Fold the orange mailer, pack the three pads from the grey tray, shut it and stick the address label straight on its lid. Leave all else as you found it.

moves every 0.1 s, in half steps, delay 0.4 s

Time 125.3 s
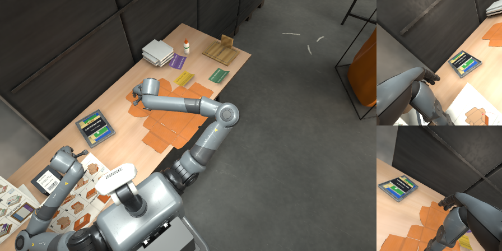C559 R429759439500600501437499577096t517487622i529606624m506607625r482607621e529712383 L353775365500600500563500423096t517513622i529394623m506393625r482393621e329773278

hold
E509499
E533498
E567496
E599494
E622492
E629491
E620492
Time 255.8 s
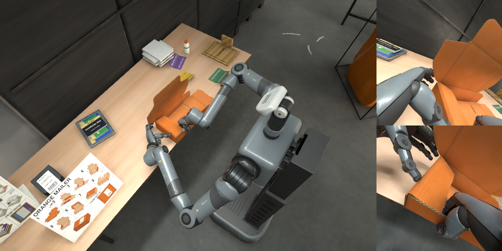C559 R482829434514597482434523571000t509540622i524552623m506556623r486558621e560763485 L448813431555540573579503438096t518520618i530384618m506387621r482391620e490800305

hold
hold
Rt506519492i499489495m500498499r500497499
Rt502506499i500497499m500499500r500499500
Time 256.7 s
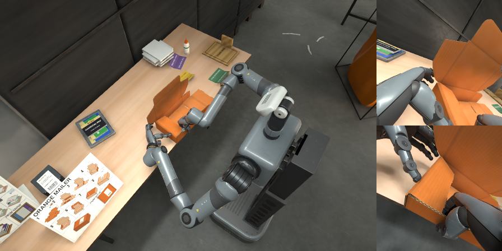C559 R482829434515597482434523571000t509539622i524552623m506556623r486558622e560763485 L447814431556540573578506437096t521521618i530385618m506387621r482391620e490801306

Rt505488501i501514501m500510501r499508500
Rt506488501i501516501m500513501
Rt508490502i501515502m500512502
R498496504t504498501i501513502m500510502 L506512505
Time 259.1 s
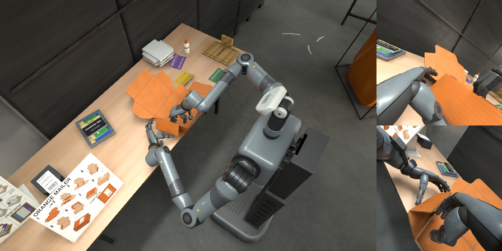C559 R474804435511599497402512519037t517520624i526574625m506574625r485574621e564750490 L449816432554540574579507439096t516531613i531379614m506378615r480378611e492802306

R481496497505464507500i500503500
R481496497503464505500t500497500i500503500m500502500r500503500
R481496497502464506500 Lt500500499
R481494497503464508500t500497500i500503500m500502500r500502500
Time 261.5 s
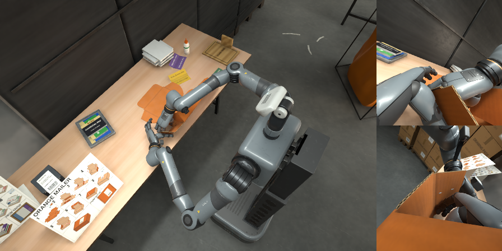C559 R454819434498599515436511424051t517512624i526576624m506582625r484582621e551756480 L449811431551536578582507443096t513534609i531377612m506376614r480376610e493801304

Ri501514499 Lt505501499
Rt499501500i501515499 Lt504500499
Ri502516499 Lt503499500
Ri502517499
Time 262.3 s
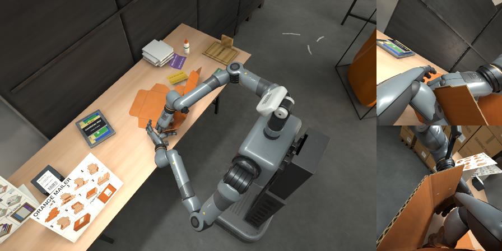C559 R455820435499599516436512424051t517512624i526577625m506582625r484582621e550756480 L451811432542527586589503455096t519538606i531373609m506372610r480372607e501808304

R501536487502498503500t501528493i499488497m500489499r501493500
R502534486500498507500t500523494i499491498m500490499 Lt505495503
R504532485500498510500t499516495i499494499m500491499r501493500
R504530485500496510500i500496500m500492499 Lt507494503
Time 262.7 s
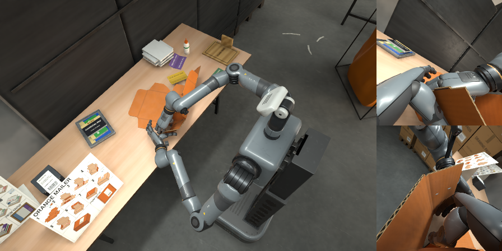C559 R454821434499599516436512424045t518515623i526571624m506581624r485579621e549757479 L451812432542527586589503455096t517537606i531373609m506372610r480372607e501808303

R504530485501496512500t499511496i500495499m500493499r501492500 Lt508494504
R503532483499498513500t500513495i499493498m500494499 Lt509493504
R501536484498498514500t500514495i499493498m500495500r501493500 Lt510493505
R499540484496496512500t501515494i499492497m500496500 Lt510492505
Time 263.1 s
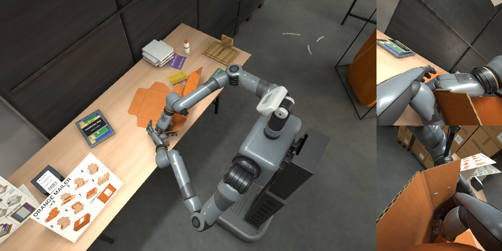C559 R453823433497599512435507424004t521541618i524554620m506569623r485571621e550760479 L452812432542527587590504456096t514537606i531373609m506372610r480372607e502809304

R499542484498496511500t501516494i499491497m500496500r501493500 Lt511492505
R499544484497496510500t501516493i499489496m500496500r501494500 L487496509t511491505
Rt502517493 Lt511491506
Rt502518492i499488495m500497500r500496500 L487496509t511491506
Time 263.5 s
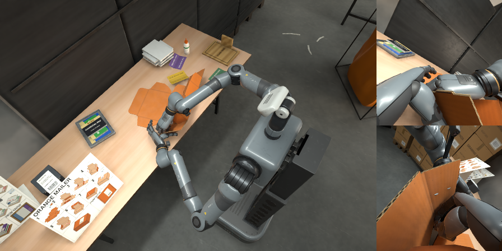C559 R453823433491599509435501424000t519542619i524552622m506560621r486563621e552761480 L452812432541527587590505456096t514537606i531373609m506372610r480372607e502809304

R501542487t502519492i499488495m500497500r500497500 Lt512490506
R501538487i499487494m500497499r500497500
R502534489t503520491i499486494 L488494511
R502532489m500497499 Lt511489506
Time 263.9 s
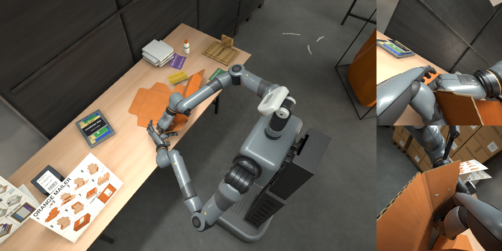C559 R452823432488599508435498424000t518543620i524552623m506555622r487555621e553762481 L452812432542527587590505456096t515536606i531373609m506372610r480372607e502809304

R502528489
R502526489t503521490i499486493 Lt510489506
R504526488i499485493
Rt503522490 Lt509489506
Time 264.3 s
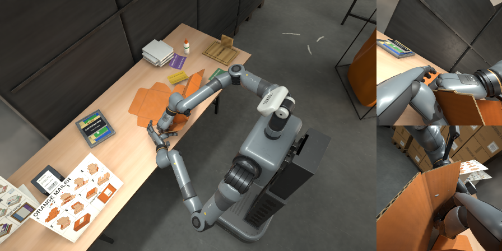C559 R452822432488599508435498424000t517543621i524551623m506553621r487552621e553762481 L452812432542527587589505456096t517536607i531373609m506372610r480372607e502809304

Lt508489506
Rm500498499
Lt507489506
Rm500497499
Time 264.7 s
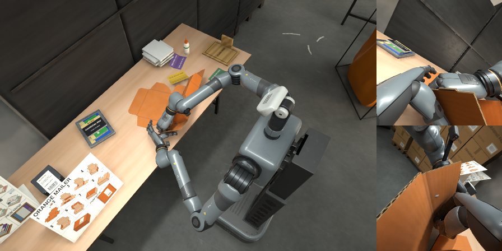C559 R452822432487599507435497424000t517543621i524551624m506551622r487552621e553762481 L452812432542527587589504455096t518535608i531373609m506372610r480372607e502809304

Ri499485493 Lt506489506
R506524488
R505516489t504523489
R506508491 Lt505489506
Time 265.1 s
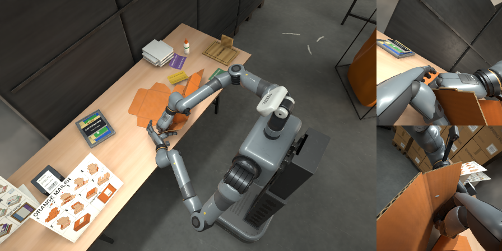C559 R452822432487599506436496423000t516543621i524550624m506552622r487552621e553762481 L452812432542527587589504456096t519535608i531373609m506372610r480372607e502809304

R507498493t503517493i499489495m500499500
R507488493t502508497i499494498m500501501 Lt503490505
R505480494t501500500i500498500m500503502 Lt500492504
R505472494t500497500i500500501m500504501 Lt498495502
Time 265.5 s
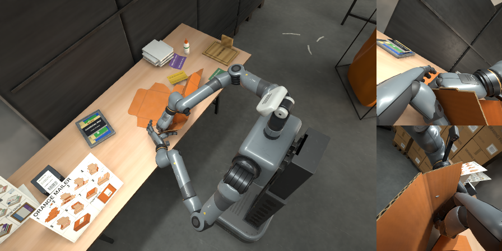C559 R452822432487599506436496423000t516543621i524550624m506551622r487552621e553762481 L452812432542527587589504456096t519534608i531373609m506372610r480372607e502809304

R508466497t500498500m500503501e510478510 Lt497497501
R508460501 Lt496499500
R509458503t501505498i500497498m500499500 Lt496502498
R509458503t501505499 Lt496505497
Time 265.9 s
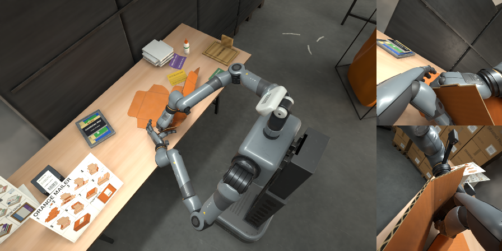C559 R452819432486599506436496423000t516542622i524551625m506552623r487552621e554760482 L451811433542527587590503456096t523529611i531373609m506372610r480372607e502809304

R509452503t501501500i500504501m500500501r500502500 Lt498507495
R512444504t500492501i501512502m500506501r499507500 Lt499507496
R516436506t500489501i501509500m500508500r499510500 Lt500505497
R519434503t500492501i501508499m500506500
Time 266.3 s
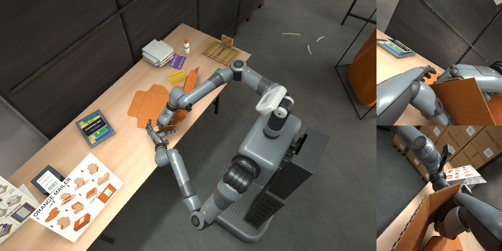C559 R454811432485599506436495423000t516539622i524551625m506555624r487552621e556756484 L451811433541527587590503456096t519526613i531373609m506372610r480372607e502809305

R519432503t500491501i501509499m500508500r499509500e516464509
R518440505t501496500i500505500m500504500r500505500e516466509
R512448504t500492500i501508500m500508500r499509500
R508468501t501495500
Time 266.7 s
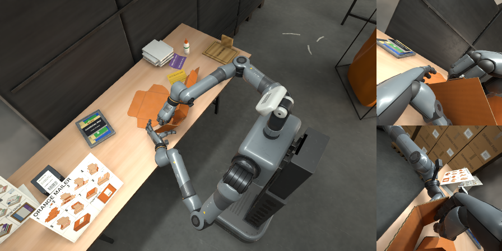C559 R456799433485599507436495423008t516535622i525559626m506559624r486557621e559751486 L451812433541527587590502456096t517533609i531373609m506372610r480372607e502809305

R503486500
hold
hold
hold
